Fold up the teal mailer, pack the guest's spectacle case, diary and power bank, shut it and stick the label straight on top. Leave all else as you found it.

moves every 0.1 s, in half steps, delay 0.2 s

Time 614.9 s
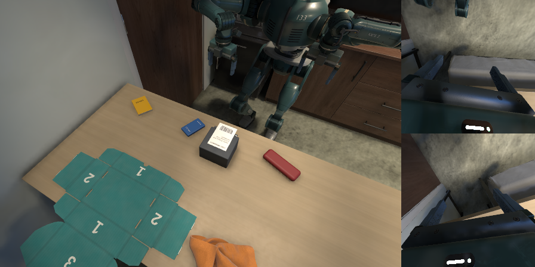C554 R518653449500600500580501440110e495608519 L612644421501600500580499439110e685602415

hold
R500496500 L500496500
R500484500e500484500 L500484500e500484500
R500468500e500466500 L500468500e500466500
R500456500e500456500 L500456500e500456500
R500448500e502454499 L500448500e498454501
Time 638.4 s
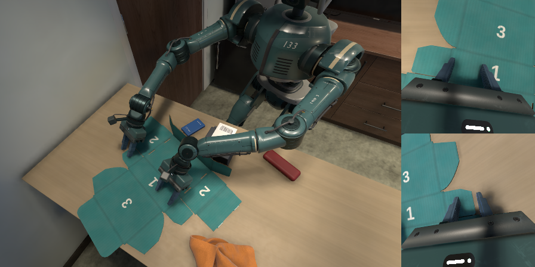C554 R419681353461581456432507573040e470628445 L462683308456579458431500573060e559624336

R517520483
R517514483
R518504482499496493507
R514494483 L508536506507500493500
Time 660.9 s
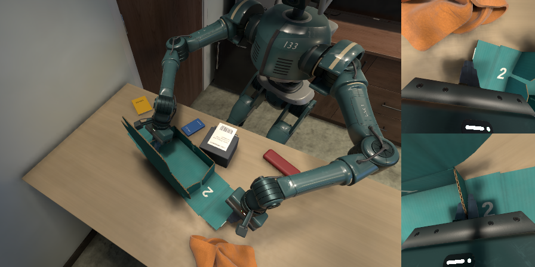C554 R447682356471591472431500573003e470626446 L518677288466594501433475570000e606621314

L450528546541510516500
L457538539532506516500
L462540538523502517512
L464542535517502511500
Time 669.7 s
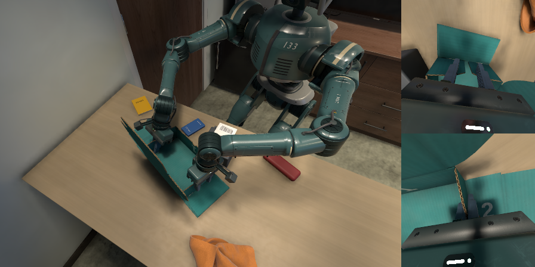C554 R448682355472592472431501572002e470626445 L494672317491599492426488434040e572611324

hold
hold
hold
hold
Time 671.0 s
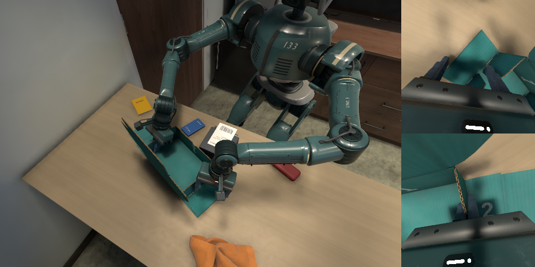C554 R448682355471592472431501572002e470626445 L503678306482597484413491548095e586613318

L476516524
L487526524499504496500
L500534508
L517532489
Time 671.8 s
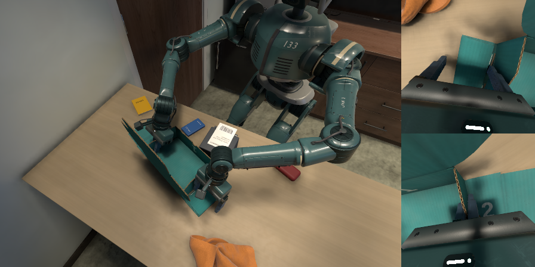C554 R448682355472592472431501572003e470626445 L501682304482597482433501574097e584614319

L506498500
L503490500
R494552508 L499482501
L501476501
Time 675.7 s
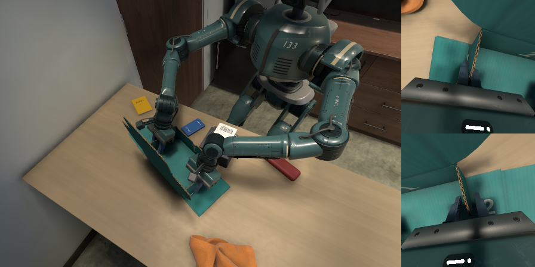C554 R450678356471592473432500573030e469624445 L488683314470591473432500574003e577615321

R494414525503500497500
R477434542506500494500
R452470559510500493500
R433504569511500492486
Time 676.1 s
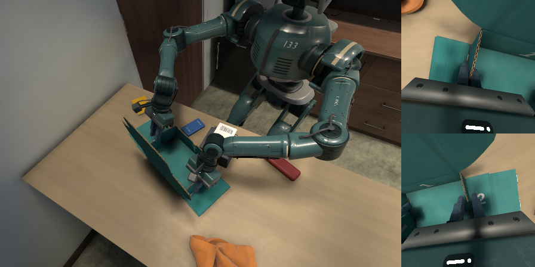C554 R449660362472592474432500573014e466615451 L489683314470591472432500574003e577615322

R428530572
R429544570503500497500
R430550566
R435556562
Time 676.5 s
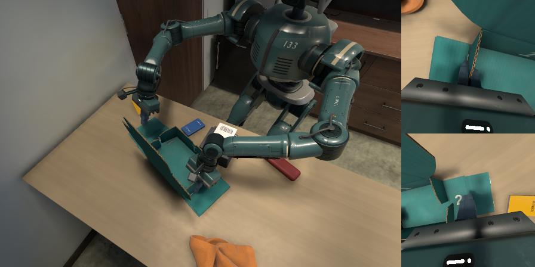C554 R435663379476595478432499573000e463617463 L489683314470591472432500574003e577615321

R447572549
R465584532
R482558515
R493522501
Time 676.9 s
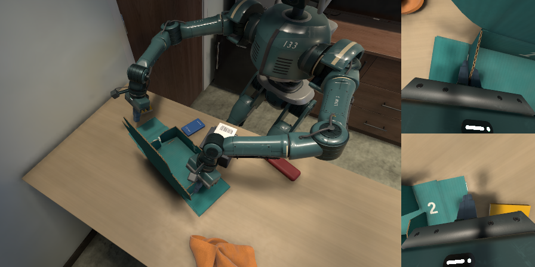C554 R424677390476595478432499573000e462623472 L488683314470591473432500574003e577615321

hold
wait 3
R497506494
R496508493
R496508493
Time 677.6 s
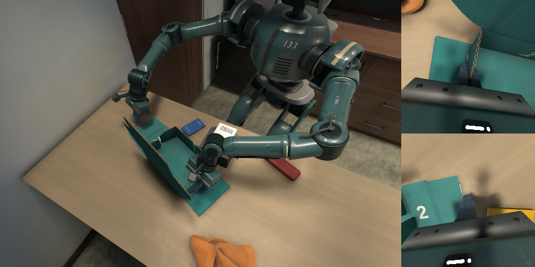C554 R423680391476595479432499573000e462624472 L488683314470591473432500574003e577615322

hold
hold
R497516500504502499500
R499528501
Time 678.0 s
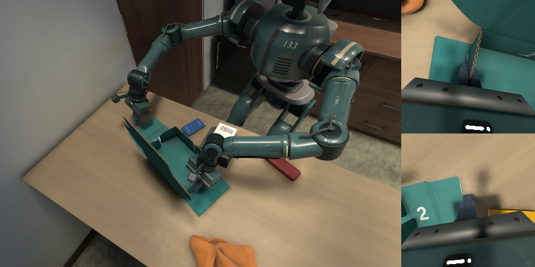C554 R423680390476595479432499573000e462624471 L488683314470591473432500574003e577615322

R507522490
R513510482
R513510482
R509508486
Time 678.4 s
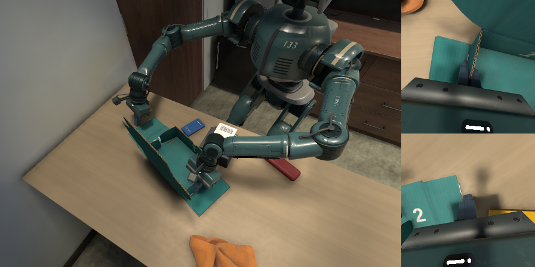C554 R423683390476595481433498574000e463625470 L488683314470591472432500574003e577615322

R507504487
R507498487496498493500
R507488487489498486500
R507480484483498477500
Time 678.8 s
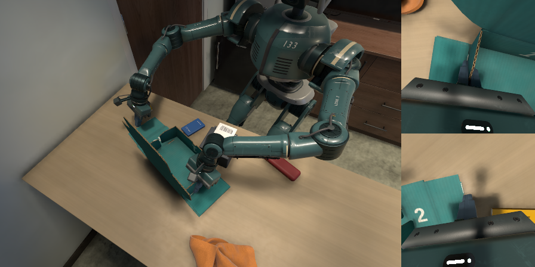C554 R424683389475595481433497574000e463625470 L488683314470591473432500574003e577615321

R511474480480498469500
R514470477479496465500
R520472472480494463500
R524480465482494462500
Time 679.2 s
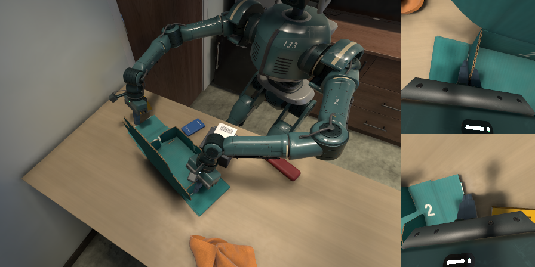C554 R425677389492595470434517573000e462625471 L489683314470591473432500574003e577615321

R533504456476498467500
R541530448470500473500
R536540456477496472500
R533542459490490470500
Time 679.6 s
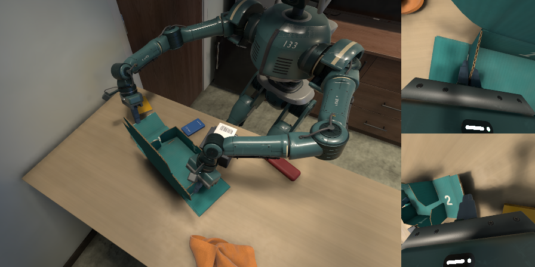C554 R430675382516588456440544567000e464629469 L489683314470591473432500574003e577615322

R527544465500490480500
R524542470
hold
hold
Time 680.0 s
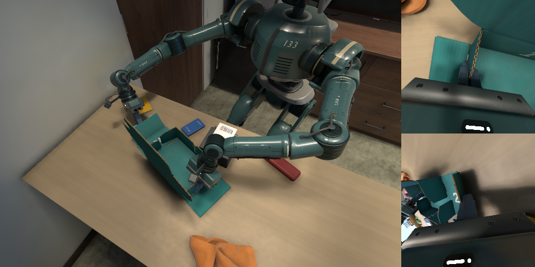C554 R433676379531580449446559560000e465631463 L489683313470591472432500573003e577615321

hold
R504518493499498496500
R491498506493498490500
R496492501486498486500
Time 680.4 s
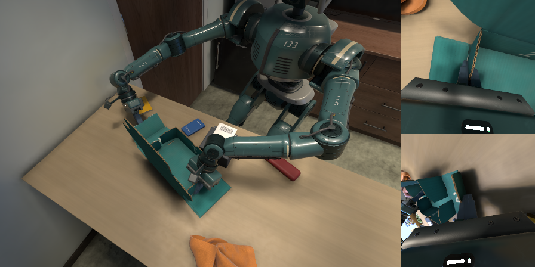C554 R433676379531580449446559560000e465631463 L489683313470591472432500573003e578615321

R504494490483500486500
R509512483
R514526477499498499500
R517532475506498506500
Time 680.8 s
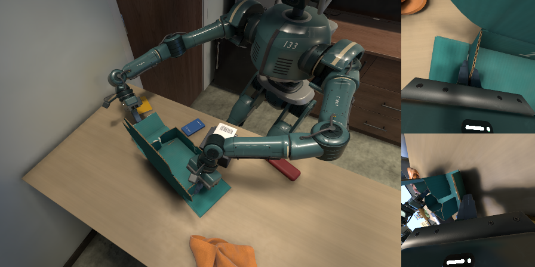C554 R432675380538572442452569554000e465633463 L489683313471591472432500573003e578615321

R521544473511498509500
R517522475508500506500
R516498476501500501512
R517480475493500493500
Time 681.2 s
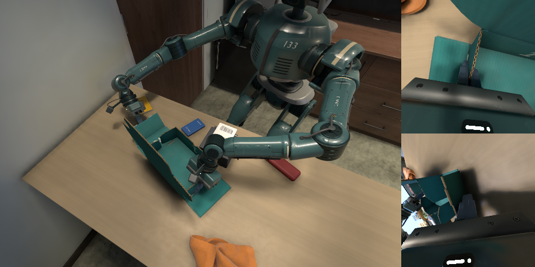C554 R436680377536576446448564557000e466634461 L489683313471591472432500573003e578615321

R514470477487500487500
R507480484490500490500
hold
R501500490
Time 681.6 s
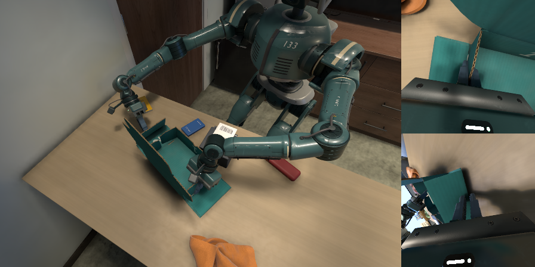C554 R438675374539572442452569554010e466634461 L489683313470592473432500573003e578615321

hold
hold
L499544504504500493500
L499544504507500490500
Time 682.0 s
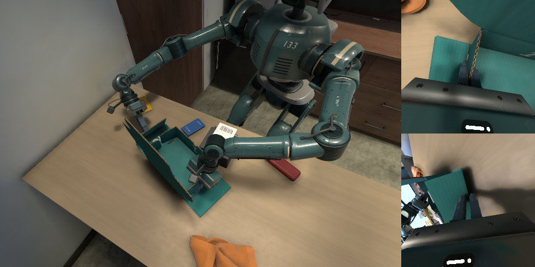C554 R439675373539571442452570553011e466634461 L489683313470591473432500573003e578615321

hold
L500544503506502494500
L500544503506502494500
hold
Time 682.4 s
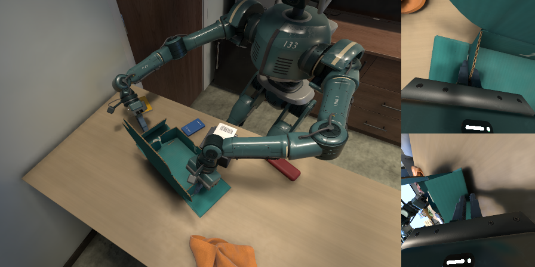C554 R439674373539571442452570553011e466634461 L489683313472592474432500573003e577615322

R499504493497498497514
R497504492490498490500
R497504489480498483526
R501502484477500483500
R509500480480500486521
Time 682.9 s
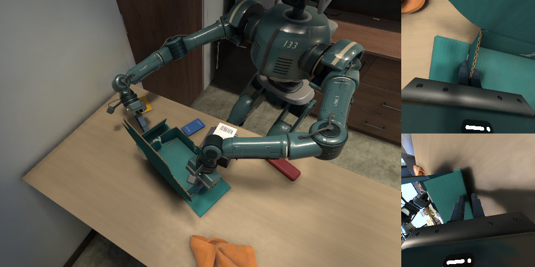C554 R438675373543566439455575549027e467635460 L489683313473593474432500573003e576615322

R514498477483500489500
R516504479486500491500
R510508484
hold
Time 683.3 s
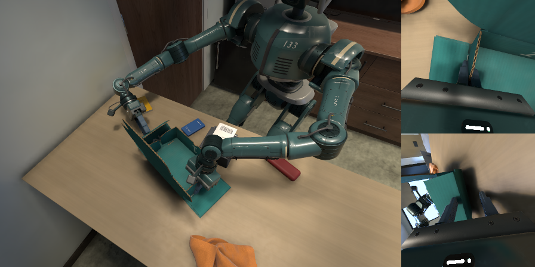C554 R440673371549552430463585537052e468639459 L489683313473593474432501573003e576615322

hold
hold
R516496476507500504500
R528480461513504507509
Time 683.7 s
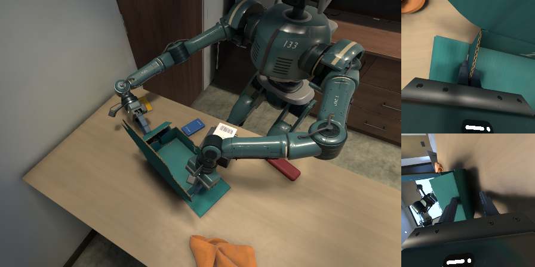C554 R441673370549549428465587535053e468639459 L489683313473593474432501573003e576615322

R537474449511512511500 L501544504503502500500
R537478446506518517500 L501542504500502503500
R538484451513518530496
R538488456525516543492 L501542504
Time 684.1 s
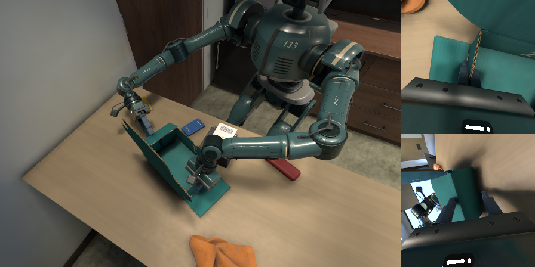C554 R447667362542556428462582542062e467638463 L489683313473593474432500573003e577615322

R528498466537510548500
R518510476544504547492
R507520487541502544500
R504524490534502540488
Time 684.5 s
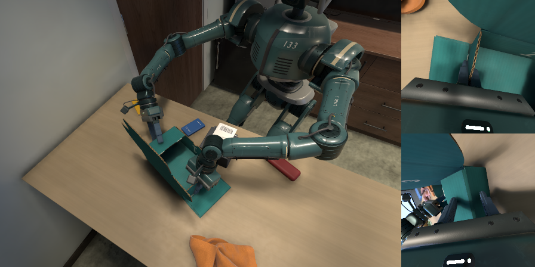C554 R455665355513579440443556560051e465626458 L489683313472593474432500573003e577615322

R500532494527502535500 L500542506
R500540494523502531490
R500552497521500527500
R503558497517498523495
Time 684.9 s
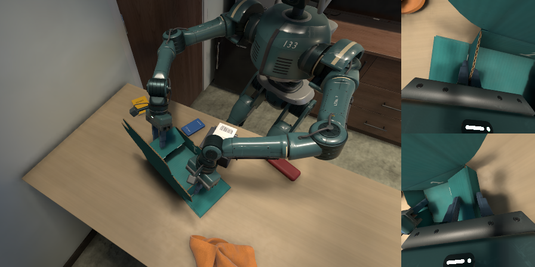C554 R454668355484591461433520572035e467619450 L489683313472592474432500573003e577615322

R501558499511500514500
R500552497508500506490
R494538503504500499490
R493530507501498496490
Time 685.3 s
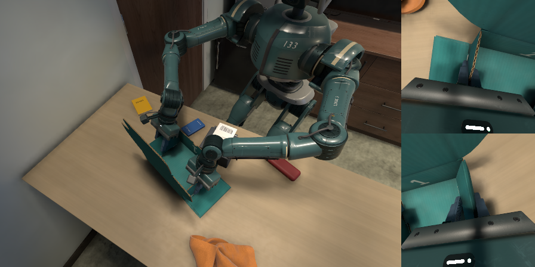C554 R454677356468590471432499573027e469620446 L489683313472592474432500573003e577615322

R493524507503500497490
R497522503503502497490
R497528500503500497491e501504501
R497536500503500497492e503510497
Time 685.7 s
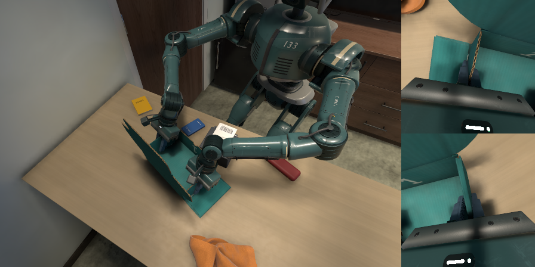C554 R453678357468590471431499573016e468621447 L489683313472592474432500573003e577615322

R499546499501500499493e503514497
R500552500e503522497
R501552499e503520500
Re503520500
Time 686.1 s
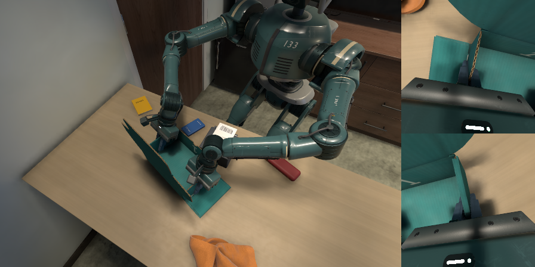C554 R452679357468590471432499573011e468621447 L489683313472592474432500573003e576615322

R501548496500498500497
R501546496499498501497
hold
hold
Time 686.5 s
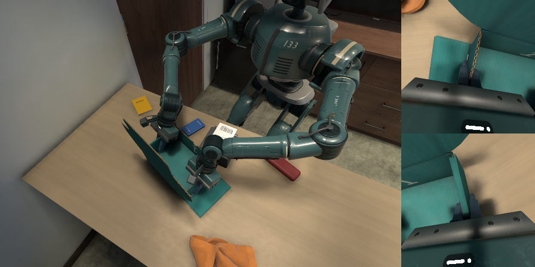C554 R452680357470591473432500574010e469621446 L489683313472592474432500573003e576615322

hold
R500548494
R500554494499498501504
R500556494
hold
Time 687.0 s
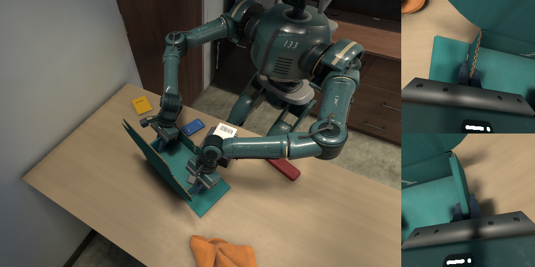C554 R452680357470591473432499573010e469621446 L489683313472592474432500573003e576615322

hold
R496550496
hold
hold
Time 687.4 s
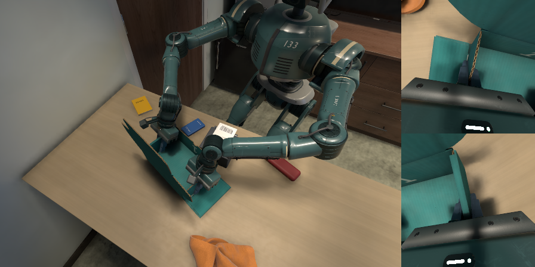C554 R453681357473593474431500572014e469622446 L489683313472592474432500573003e576615322

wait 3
R494520494494502508510
R496488496494502508506
R497446497
R503410500496502507489
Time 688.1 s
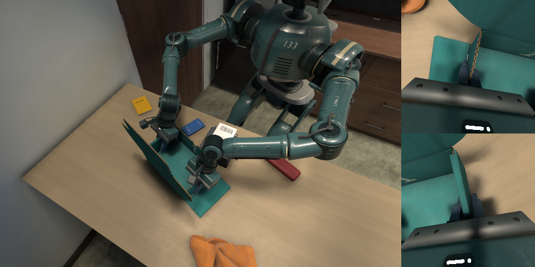C554 R453680357472592474431500572020e469621446 L489683313472592474432500573003e577615322

R513400496
R526408486
R520440486497500500500
R509474492
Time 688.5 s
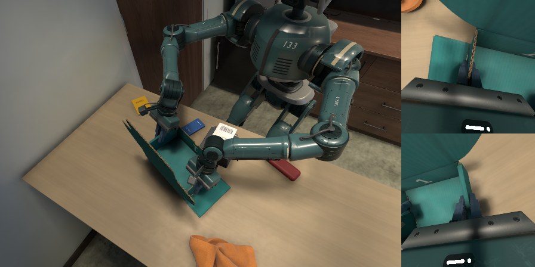C554 R456660357469591473432498573013e468612446 L488683313469593477433496574008e578615321

hold
R501492496497500497495
R501494496
hold
R499498496
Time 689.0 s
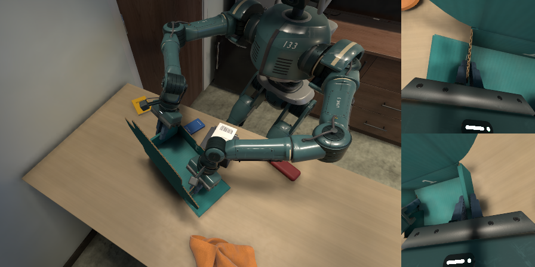C554 R457658357468591473432498573013e468610446 L488683313467592478433494574009e579616321

R493520499
R486542503
R484546504
R490536501500498497515
R494520497
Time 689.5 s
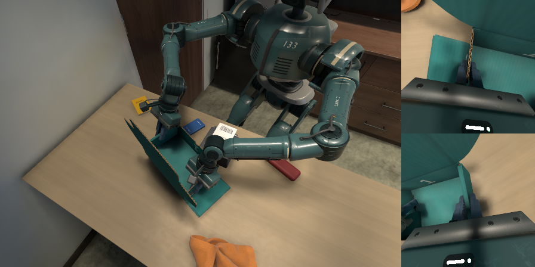C554 R455663358468591472432499573011e467614448 L488683313470592475432498574007e577615322

hold
hold
R496502499 L504538501499500499521
R496472499 L501516499
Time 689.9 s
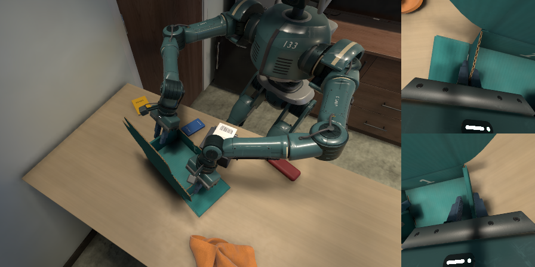C554 R455666358469591472431499573026e467615448 L488683313471592474432499574003e577615322

R497444497 L500488500
R501454499 L506448497
R503484500 L508408503499498501540
L518400501503500497540
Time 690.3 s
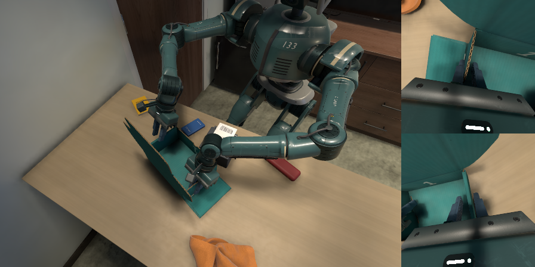C554 R454658358470591472431500573026e467611448 L488681313472593474433501574024e577613321

R504502493497498500474 L531414492507500493540
R534500458492484497500 L555452471514500486540
R568496421486466494500 L575492454520500480540
R585502401482454493500 L571530449518498482540e534508486
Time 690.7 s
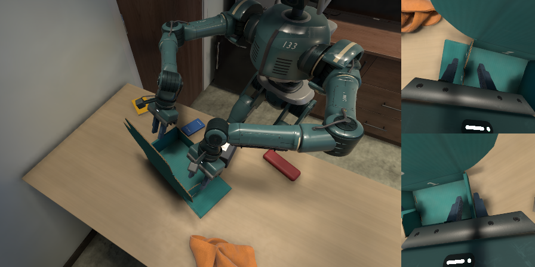C554 R455657356470591470430501571026e468611447 L494661312475594477432500573055e583605319

R588514399479448490500 L554558461513498484532
R581536403475440483500 L530582479506500492500
R571558413475434477500 L511592492
R548584438480448480500 L501562499
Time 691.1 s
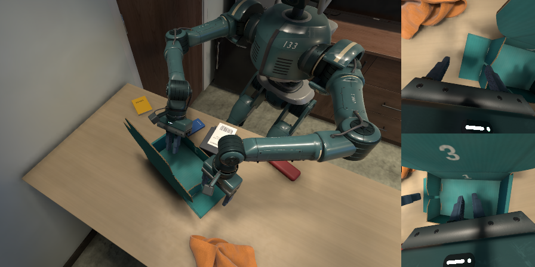C554 R474659335492586450410515541010e474618436 L508669303488599488431500573091e589609317

R530596465487470487500
R514566486493486496500 L499500501
hold
hold
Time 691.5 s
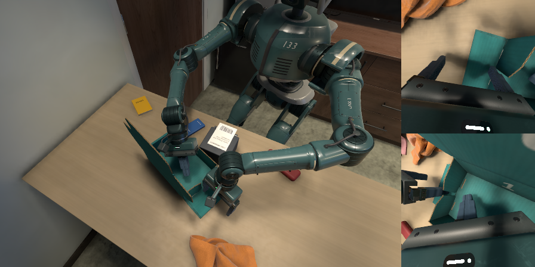C554 R484676324520579442405529507000e481631430 L508679302488599488432500573100e589612317

hold
hold
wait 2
R500498503 L504498501
hold
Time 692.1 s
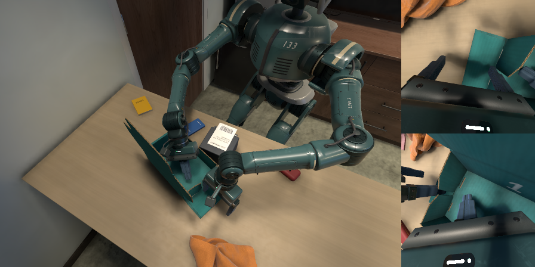C554 R484677324520579442405529506000e481631430 L508679302488599488432500573100e589612317

hold
R501500501
hold
R500504500 L497502503
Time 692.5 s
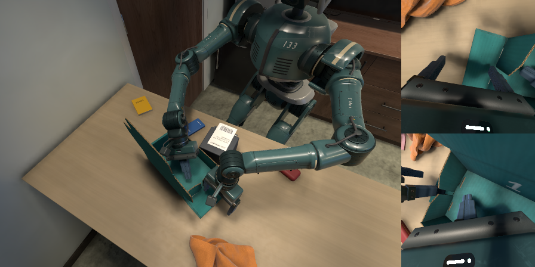C554 R484677324520579442405529506000e481631431 L509679303488599488432500573100e589612317

R503518497 L487508513
R506534497500502500500 L476512524500502500500
R507546501 L474512528
R506550506 L479512524
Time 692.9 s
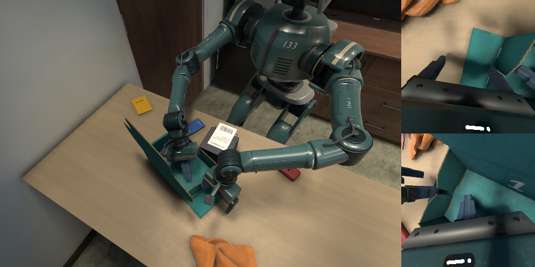C554 R484680324520579442405529507000e482633430 L506680305488599488432500573100e586613318

R504548507 L487520513
L494530500
L499522496
hold
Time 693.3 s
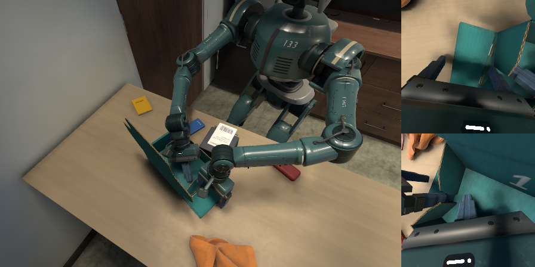C554 R484681324519577439404529506000e481634432 L503684309487598488432500574100e583615319

hold
R507550507 L506508489
R507554507 L514508480
L520508475500500497500
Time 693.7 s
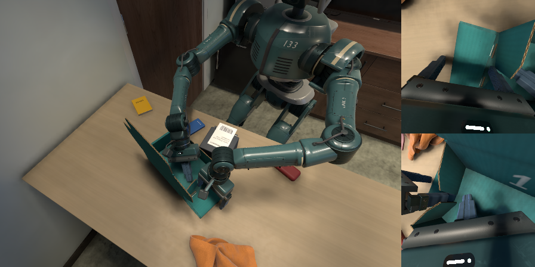C554 R484681324519576438404529506000e481635432 L503684309487598489432499574101e584615319

R506554509 L520506475
L513498479
L514488480
L513480482
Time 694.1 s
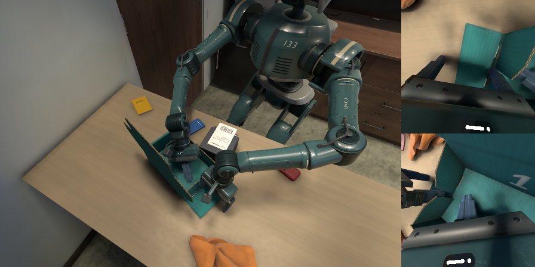C554 R484681324519576438404529506000e481635432 L506683306486598490433498574104e586615318

L513482482
L511492483499498496507
hold
hold
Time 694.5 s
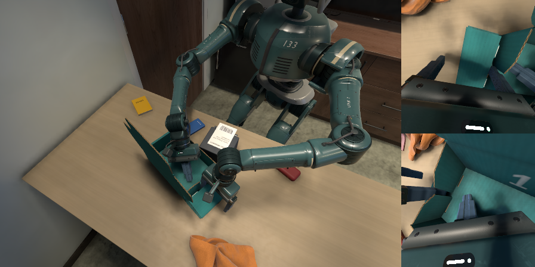C554 R484681324519576438404529506000e481635432 L506678306486598490433498574103e588613317

hold
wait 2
L507484487496500496490
L509460486
L517458477499500496492
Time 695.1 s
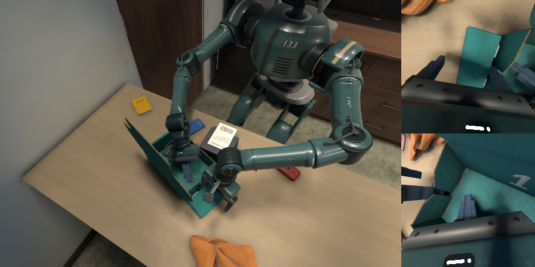C554 R484681324519576438404529506000e481635432 L506676305486598490433498574099e588612317

L520466472
L511480480
hold
hold
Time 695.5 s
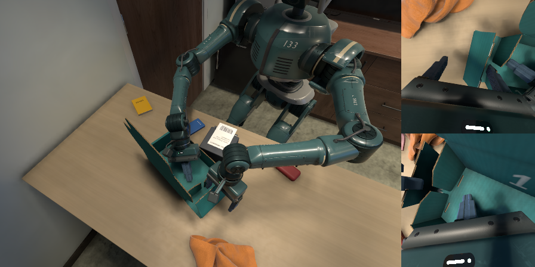C554 R484681324519576438404529506000e481635432 L510668301487599489432500574091e591609316

hold
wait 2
L496508493
hold
hold
